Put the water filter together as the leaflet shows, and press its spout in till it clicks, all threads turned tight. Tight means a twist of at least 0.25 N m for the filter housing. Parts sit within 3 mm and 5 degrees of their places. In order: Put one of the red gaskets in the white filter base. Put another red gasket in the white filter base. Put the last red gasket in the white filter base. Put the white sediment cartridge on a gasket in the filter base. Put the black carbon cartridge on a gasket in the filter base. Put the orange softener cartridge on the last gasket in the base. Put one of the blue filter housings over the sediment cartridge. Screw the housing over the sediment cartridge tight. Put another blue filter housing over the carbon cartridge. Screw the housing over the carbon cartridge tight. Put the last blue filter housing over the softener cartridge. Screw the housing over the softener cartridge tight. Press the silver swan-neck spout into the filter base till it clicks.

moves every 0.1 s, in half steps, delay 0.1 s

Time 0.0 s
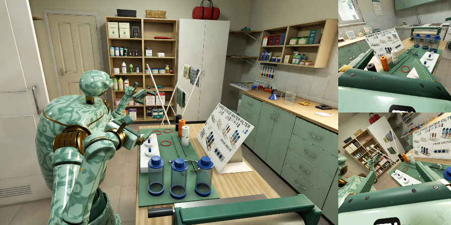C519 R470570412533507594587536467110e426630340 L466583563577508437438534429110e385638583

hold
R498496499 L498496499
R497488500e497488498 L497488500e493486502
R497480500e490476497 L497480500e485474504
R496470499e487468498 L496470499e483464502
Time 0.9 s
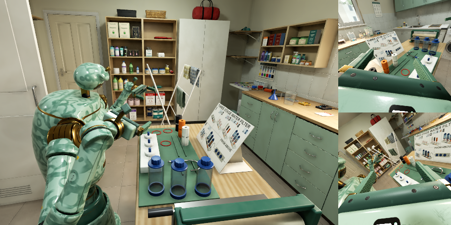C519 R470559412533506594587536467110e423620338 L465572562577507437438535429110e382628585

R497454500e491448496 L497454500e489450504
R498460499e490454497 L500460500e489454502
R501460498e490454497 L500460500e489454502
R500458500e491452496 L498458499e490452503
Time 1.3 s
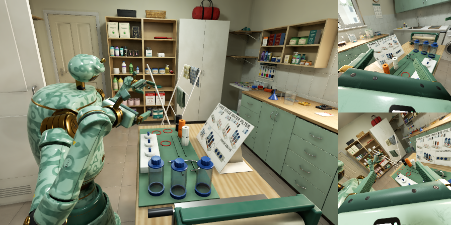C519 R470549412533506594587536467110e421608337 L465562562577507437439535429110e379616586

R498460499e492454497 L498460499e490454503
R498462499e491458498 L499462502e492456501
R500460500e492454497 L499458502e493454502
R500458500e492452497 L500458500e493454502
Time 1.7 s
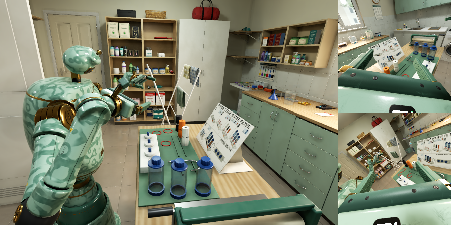C519 R470540412533506594587536467110e419598336 L465554562577507437439535429110e377606586

R500460500e491456498 L500462500e492456501
R500458500e492454497 L500460500e492454501
R500460500e492454497 L500460500e492454501
R498460499e492454497 L500460500e492454501
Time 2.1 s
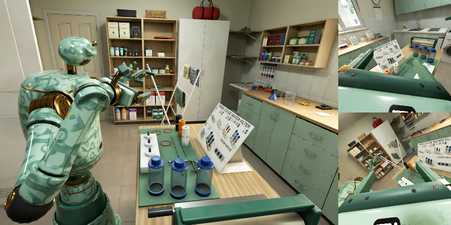C519 R470531412533506594587536467110e418588335 L465545562577507437439535429110e376596587

R500458500e492452497 L500458500e493452502
R500458500e492452497 L500458500e493452502
R500458500e494454498 L500460500e492454501
R500462500e494456498 L500462500e492454501
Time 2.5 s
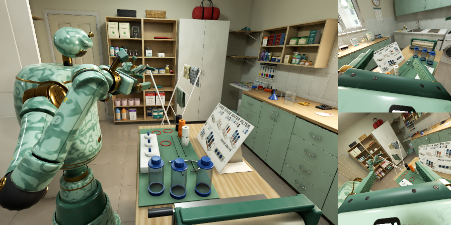C519 R470521412533506594587536467110e416575335 L466535562577507437439535429110e374583588

R500460500e494454498 L500460500e493454502
R500460500e492454497 L500460500e493454502
R500460500e492454497 L500460500e493454502
R501460498e494454498 L499460502499500502500e493454502
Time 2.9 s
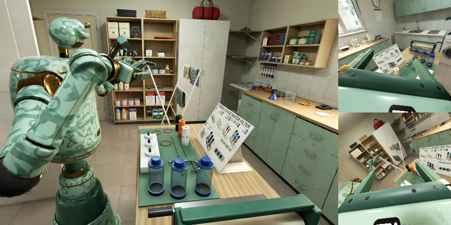C519 R470514413533506594587536467110e414568334 L466527562577507437439535429110e373575588

R501462498e494454498 L499462502e493454502
R500468500e491458498 L500468500e493458500
R499476502e490466500 L501476498e491466498
R500484500499500502500e493478500 L500484500e493476500
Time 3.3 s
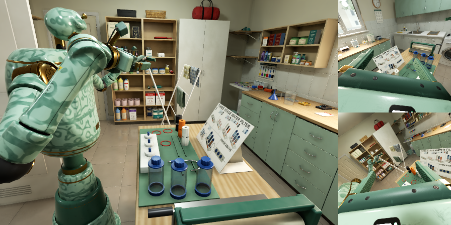C519 R470506412533506594587536467110e413558334 L466520563577507437438534429110e371565588

Re498488499
L500498500
hold
hold
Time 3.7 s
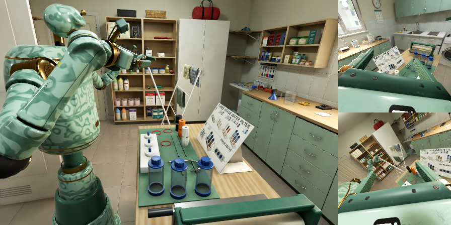C519 R470505412533507594587536466110e412555333 L466519563577507437438534429110e370562588

hold
hold
L502496497498500499500
L507494490495502494500e500502500
L510492483488504489500e500504497
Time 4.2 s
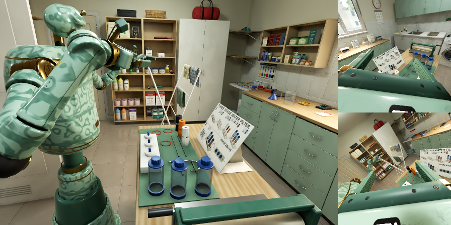C519 R470505412533507594587536466110e412555333 L466518562577506436438534429110e371562588

L516492479482506487500e502508494
L520490477478504483500e503512492
L524488481472500481500e503516490
L531490486463498482500e503518490
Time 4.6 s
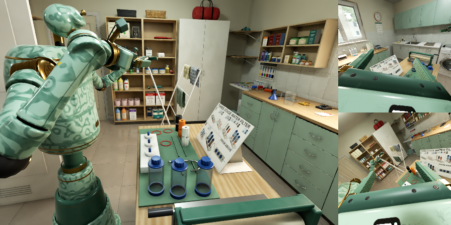C519 R470505412533507594587536466110e412555333 L471516557574485435440529425110e371565587

L538498496458492486500e502520487
L544514508453484493500e502524484
L553532519452478501500e500524483
L561560528452470511500e502524481
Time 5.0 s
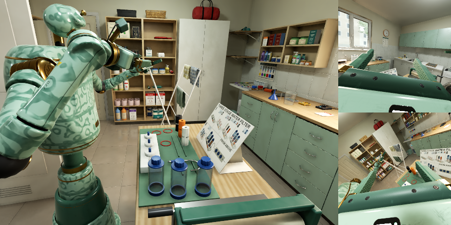C519 R470505412533507594587536466110e412555333 L479517558577463449448509415110e372568585

L565592533455464524500e500524480
L561628535461460536500e497526480
L552660534471458546500e497524480
L536686525480460557500e494522481
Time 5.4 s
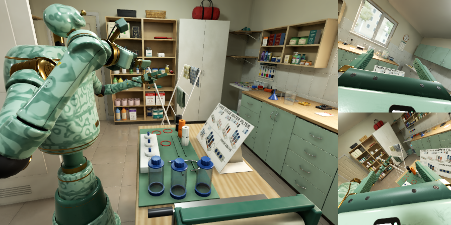C519 R470505412533507594587536466110e412555333 L493540565593469483474472407110e372573580

L516700515489466564500e494520481
L494708505500472570500e493520480
L470704503509476572500e492518481
L453688503514482568500e490516483
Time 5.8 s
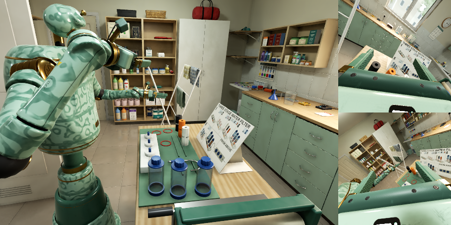C519 R470505412533507594587536466110e412555333 L496583568598515508513464408110e371579575

L442666504518488563500e492514484
L435642504520494557500e491512486
L438614503517498550500e492510487
L444588501514500541500e494508488
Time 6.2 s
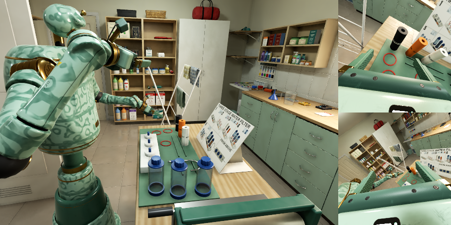C519 R470505412533507594587536466110e412555333 L484618568581555520531487406110e368582571

L457562500512502531500e496506492
L473536500507502520500e498504496
L490514500
L497502500
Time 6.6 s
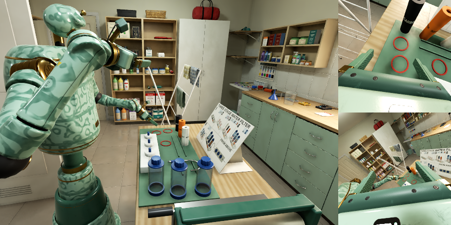C519 R470505412533507594587536466110e412555333 L476630568570568523531500405110e367584569

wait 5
L500498500
hold
hold
L500510500500500500471
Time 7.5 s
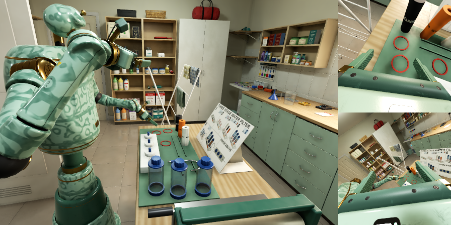C519 R470505412533507594587536466110e412555333 L476630568569568523532500405110e367584569

L500524500500500500460
L500530500500500500460
L498530499500500500460
L498530499500500500460
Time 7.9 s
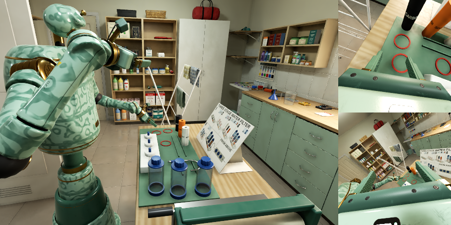C519 R470505412533507594587536466110e412555333 L476635568569568523532500405050e368585568

L498528499500500500484
L500516500
hold
L498500499
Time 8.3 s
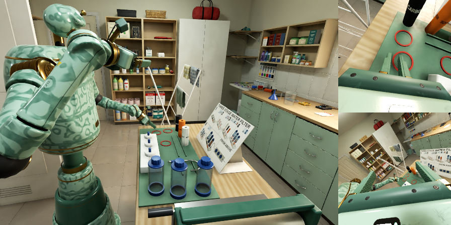C519 R470505412533507594587536466110e412555333 L476639568569568523532500405019e368586567

hold
hold
L500500500
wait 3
L506512502
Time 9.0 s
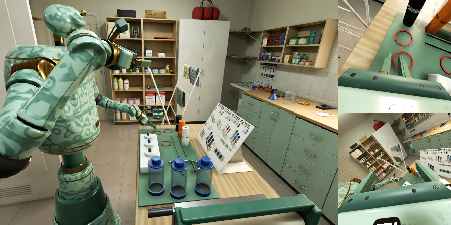C519 R470505412533507594587536466110e412555333 L476640568569568523532500405019e368586566

L512524504
L510530503
L506528502
L502518501e504508488
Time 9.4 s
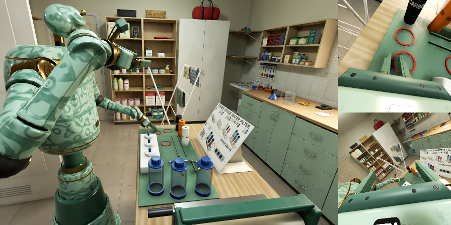C519 R470505412533507594587536466110e412555333 L478645569569568523532500405019e371587565

hold
L500500500
hold
L500500500500502500497
hold
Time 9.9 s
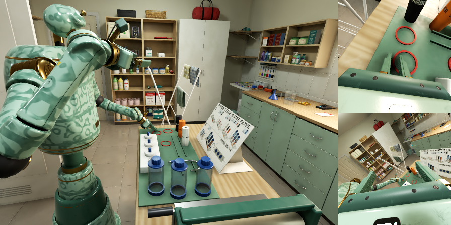C519 R470505412533507594587536466110e412555333 L478647569569568523532500405019e371588563

L499500502500500500497
hold
L500498500500500500497
hold
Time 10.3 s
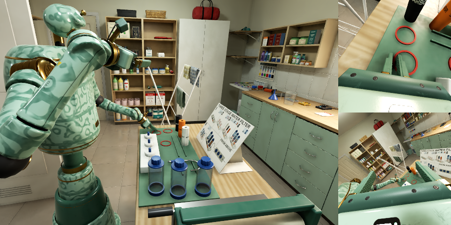C519 R470505412533507594587536466110e412555333 L478647569569568523531500405013e371588564

L500500500500500500497
hold
hold
hold
hold
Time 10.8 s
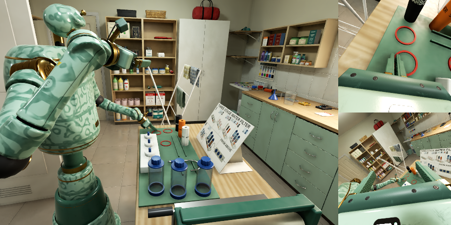C519 R470505412533507594587536466110e412555333 L478646569570568523531500405005e371588564

hold
L498482499
L498460493
L495438476500506500500
L491426458500510500500
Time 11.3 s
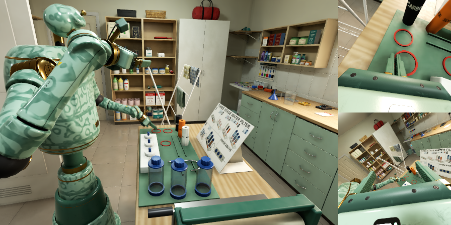C519 R470505412533507594587536466110e412555333 L478639566570568521530500404005e370586567

L486422445500512500500e483490512
L485424436500514500500
L483438422500516500500
L480454413500518500500
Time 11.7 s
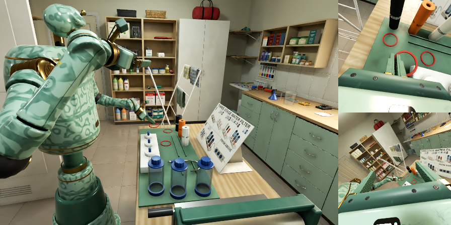C519 R470505412533507594587536467110e412555333 L475624555572568516521500402005e367584569

L478482406500518500500e494518475
L478506406500516500500e490524463
L482516424500512500500e492520467
L487516448498508499500e494514478
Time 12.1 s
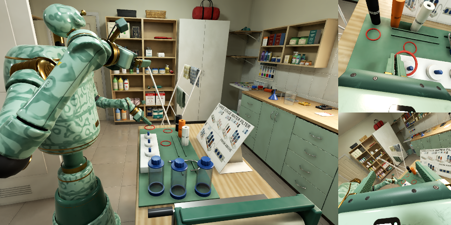C519 R470505412533507594587536466110e412555333 L470622535573568507509501400005e366587564

L493510472
hold
L498500499500502500500
hold
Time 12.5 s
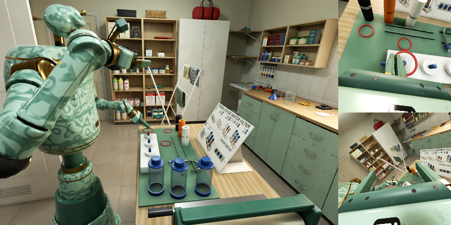C519 R470505412533507594587536466110e412555333 L469624530573568505506500400005e365589561

hold
hold
L503508500
L503518500499500502500
L503522500
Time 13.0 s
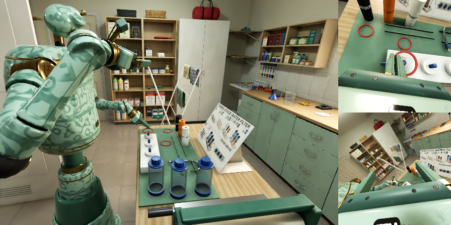C519 R470505412533507594587536466110e412555333 L469625530573568504506500400005e365589561

L500524500
L498526499
L498524499
L499514502
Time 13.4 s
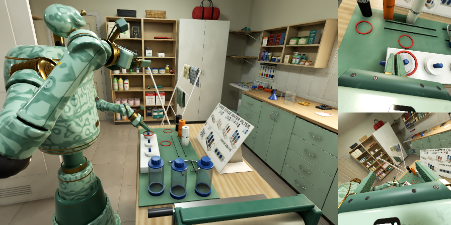C519 R470505412533507594587536466110e412555333 L470630530573569504506500400005e365590560

L499506502500500500508
hold
hold
L500498500
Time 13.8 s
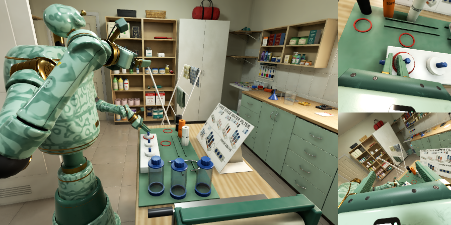C519 R470505412533507594587536466110e412555333 L470632530573569504506500400013e365590560

hold
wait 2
L502480504
L508462513500498497500
L526474542500492497500e512494511
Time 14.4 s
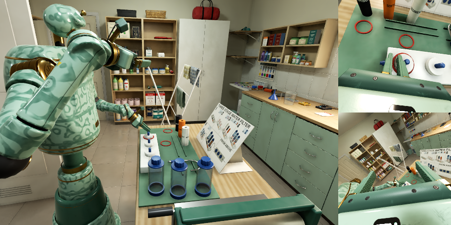C519 R470505412533507594587536466110e412555333 L470628531573568505506500400013e365589562

L543498570501488498503e525494514
L554514585501486498500e532492517
L557522590500486497500e536492515
L556524592501486496500
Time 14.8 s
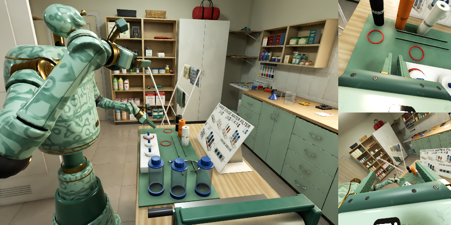C519 R470505412533507594587536466110e412555333 L480629546573567511515500401016e370588564

L553526592502486497500
L553526592502484497500
L553524589500484497500
L547522577500488497503
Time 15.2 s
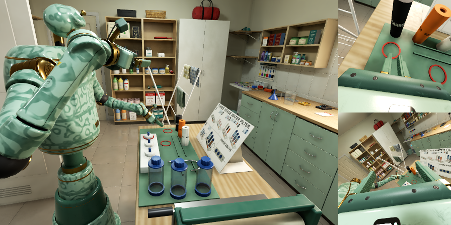C519 R470505412533507594587536466110e412555333 L493636568573565520527499404016e383586566

L538518563501490498500
L521510536
hold
hold
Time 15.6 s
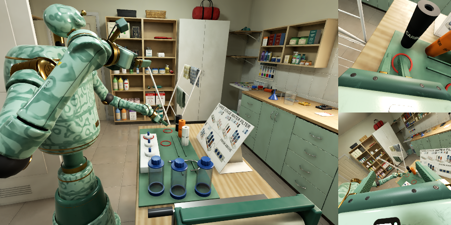C519 R471505412533507594587536466110e412555333 L499638577573564524532499405019e388584566

hold
L500500500
hold
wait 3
L503514500
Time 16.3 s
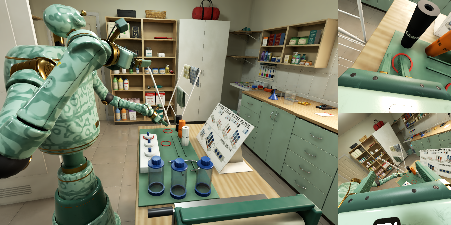C519 R470505412533507594587536466110e412555333 L499638577573564524532500405019e389584566

L504530501e511512478
L504536501e512512477
L504532501
L502518501503500500500
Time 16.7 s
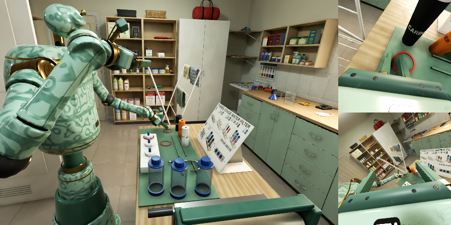C519 R470505412533507594587536466110e412555333 L500644577573564524532500405019e390586563

L500508500
hold
hold
L500498500500500500497
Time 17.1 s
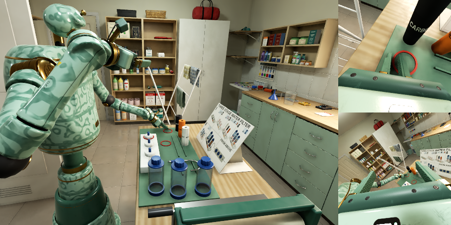C519 R470505412533507594587536466110e412555333 L500646577573564525532500405019e392587562

hold
L499498502500500500497
hold
L498500499500500500497
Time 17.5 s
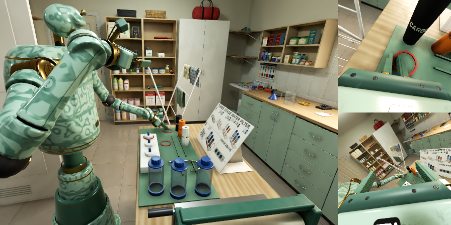C519 R470505412533507594587536466110e412555333 L500646577573564525532500405013e392587562

hold
L500500500500500500497
hold
hold
